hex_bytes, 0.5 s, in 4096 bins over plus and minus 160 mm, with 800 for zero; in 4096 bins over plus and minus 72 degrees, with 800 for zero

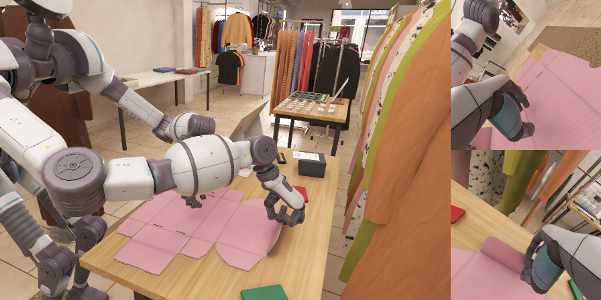R 185 530 704, -13 99 6, 92 14 -37, 0, tips 26 52 130, 28 71 134, 8 56 79. L -73 526 825, 28 95 -11, 37 0 93, 38, tips 21 -29 153, 30 -87 154, 6 -87 154. Base. Camera 581, 1 38 92, 100 -4 0

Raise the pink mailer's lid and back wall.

8057F87DE800800800FFF800800800800800800800800800A5E7CF90E8048177FDAFB800800800800800800800800800800800800
